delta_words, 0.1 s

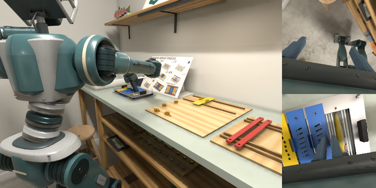R -48 277 1101, 32 92 22, 59 -1 -81, 13. L -617 92 1052, 0 100 0, 96 0 -29, 110. Base. Camera 327, -1 28 96, 100 3 0

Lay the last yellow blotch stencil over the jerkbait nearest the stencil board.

R right 14 up 23 near 7 tipaway 0 L right 0 B500500500
